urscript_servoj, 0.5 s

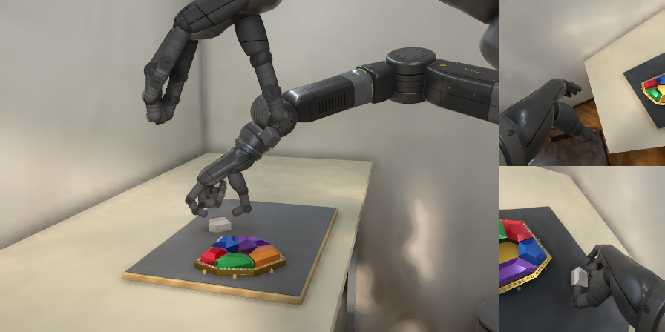R joints 122 48 -121 83 89 -41 26, 662 -290 35, 0 0 -100, 98 22 0, 29, tips 16 17 107, 16 77 107, 6 44 74, -10 40 66, -22 39 59. L joints 123 23 -74 85 73 -98 59, 585 68 277, 0 0 -100, -100 0 0, 96, tips 15 12 123, 21 -106 124, 4 -106 125, -13 -107 122, -28 -104 102. Torso joints 146. Camera 493 525 321, 13 -97 -22, -99 -13 -1
servoj([2.1317, 0.8410, -2.1043, 1.4503, 1.5571, -0.7219, 0.4494]) # right
rq_move(179) # right
set_thumb([0.016, 0.017, 0.107]) # right
set_index([0.016, 0.077, 0.107]) # right
set_middle([0.006, 0.044, 0.074]) # right
set_ring([-0.010, 0.040, 0.066]) # right
set_little([-0.022, 0.039, 0.059]) # right
servoj([2.1403, 0.3960, -1.2858, 1.4849, 1.2803, -1.7084, 1.0301]) # left
rq_move(0) # left
set_thumb([0.015, 0.012, 0.123]) # left
set_index([0.021, -0.106, 0.124]) # left
set_middle([0.004, -0.106, 0.125]) # left
set_ring([-0.013, -0.107, 0.122]) # left
set_little([-0.028, -0.104, 0.102]) # left
set_torso([0.146])

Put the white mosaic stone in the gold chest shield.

servoj([2.1037, 0.8412, -2.1084, 1.4528, 1.5280, -0.6949, 0.4693]) # right
rq_move(178) # right
set_middle([0.006, 0.043, 0.074]) # right
set_little([-0.021, 0.039, 0.058]) # right
